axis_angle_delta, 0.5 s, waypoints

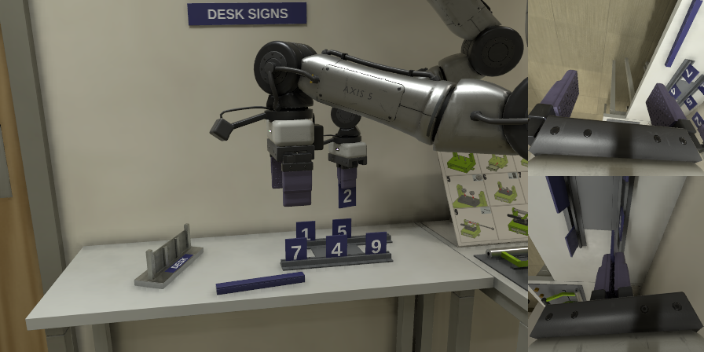R 61 -319 167, -2 -1 -100, 24 -97 0, 3. L 277 60 259, 0 0 -100, 0 -100 0, 94. Base. Camera 388 650 413, -12 -97 -22, -99 13 -3

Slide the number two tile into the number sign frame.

right position: 19.6 2.5 -0.1; rotation: -0.02 0.08 1.00 25.0; gripper: 0.1
left position: 0.0 0.0 0.0
base: 0.0 0.0 0.0
